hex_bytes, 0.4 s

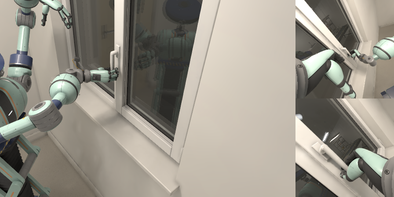R -122 665 1109, 51 17 84, 86 -7 -51, 7, tips 15 35 124, 21 57 125, 4 57 125, -12 57 122. L -393 454 1125, 0 100 0, -100 0 4, 96, tips 15 12 123, 21 -106 124, 4 -106 125, -13 -107 122. Camera 2034, 5 60 80, 100 -8 0

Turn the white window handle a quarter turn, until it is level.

7EE8BB7D37FE7F77D9FFF80E8A87D57F97A67E78007C07F38007C1800800800800800800800000800800800800800800800800800800800800
